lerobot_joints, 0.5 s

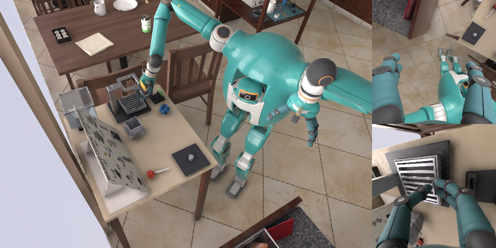R joints 84 109 -114 123 -132 35 79, 356 -501 55, 39 -15 -91, -85 33 -41, 6, tips 0 -13 147, 12 10 147, -12 11 147. L joints 130 81 -77 94 -58 115 -38, 392 283 482, 0 0 -100, 6 -100 0, 126, tips 0 75 145, 12 -74 147, -12 -74 147. Torso joints 471. Base. Camera 1039 362 1167, -49 -39 -78, -66 75 4
{"right_j1.pos": 83.6, "right_j2.pos": 109.2, "right_j3.pos": -114.1, "right_j4.pos": 123.2, "right_j5.pos": -132.3, "right_j6.pos": 35.3, "right_j7.pos": 79.1, "right_grip.pos": 5, "right_thumb_x.pos": 0.0, "right_thumb_y.pos": -12.8, "right_thumb_z.pos": 146.6, "right_index_x.pos": 11.5, "right_index_y.pos": 9.9, "right_index_z.pos": 147.5, "right_middle_x.pos": -11.5, "right_middle_y.pos": 11.2, "right_middle_z.pos": 146.6, "left_j1.pos": 129.5, "left_j2.pos": 80.7, "left_j3.pos": -76.9, "left_j4.pos": 93.6, "left_j5.pos": -57.7, "left_j6.pos": 115.0, "left_j7.pos": -38.2, "left_grip.pos": 100, "left_thumb_x.pos": 0.0, "left_thumb_y.pos": 75.1, "left_thumb_z.pos": 145.4, "left_index_x.pos": 11.5, "left_index_y.pos": -74.1, "left_index_z.pos": 146.5, "left_middle_x.pos": -11.5, "left_middle_y.pos": -74.1, "left_middle_z.pos": 146.5, "t1.pos": 471.0, "forward.pos": 0.0, "left.pos": 0.0, "turn_left.pos": 0.0}

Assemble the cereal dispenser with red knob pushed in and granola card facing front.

{"right_j1.pos": 84.2, "right_j2.pos": 113.2, "right_j3.pos": -112.6, "right_j4.pos": 127.8, "right_j5.pos": -134.5, "right_j6.pos": 37.3, "right_j7.pos": 79.1, "right_grip.pos": 24, "right_thumb_x.pos": 0.0, "right_thumb_y.pos": -24.3, "right_thumb_z.pos": 145.5, "right_index_x.pos": 11.5, "right_index_y.pos": 23.3, "right_index_z.pos": 146.6, "right_middle_x.pos": -11.5, "right_middle_y.pos": 23.2, "right_middle_z.pos": 146.7, "left_j1.pos": 129.5, "left_j2.pos": 80.7, "left_j3.pos": -76.9, "left_j4.pos": 93.6, "left_j5.pos": -57.7, "left_j6.pos": 115.0, "left_j7.pos": -38.2, "left_grip.pos": 100, "left_thumb_x.pos": 0.0, "left_thumb_y.pos": 75.1, "left_thumb_z.pos": 145.4, "left_index_x.pos": 11.5, "left_index_y.pos": -74.1, "left_index_z.pos": 146.5, "left_middle_x.pos": -11.5, "left_middle_y.pos": -74.1, "left_middle_z.pos": 146.5, "t1.pos": 471.0, "forward.pos": 0.0, "left.pos": 0.0, "turn_left.pos": 0.0}
